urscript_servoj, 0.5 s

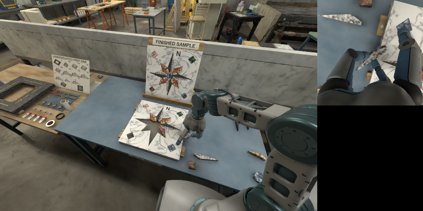R joints 55 -100 16 108 0 56 -11, 411 122 82, 0 0 -100, 56 83 0, 12, tips 0 -14 157, 100 0 154, 0 16 157, -98 0 155. Torso joints 561. Base. Camera 16 187 692, 65 21 -73, 30 -95 0
servoj([0.9679, -1.7538, 0.2846, 1.8795, -0.0052, 0.9810, -0.1865])
rq_move(236)
set_thumb([0.000, -0.014, 0.157])
set_index([0.100, 0.000, 0.154])
set_middle([0.000, 0.016, 0.157])
set_ring([-0.098, 0.000, 0.155])
set_torso([0.561])
set_base([0.000, 0.000, 0.0000])

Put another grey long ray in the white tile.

servoj([0.8131, -1.7276, 0.4286, 1.6662, -0.0051, 1.0501, -0.6855])
rq_move(255)
set_thumb([0.000, -0.005, 0.152])
set_index([0.098, 0.000, 0.155])
set_middle([0.000, 0.002, 0.149])
set_base([0.000, 0.000, -0.0004])
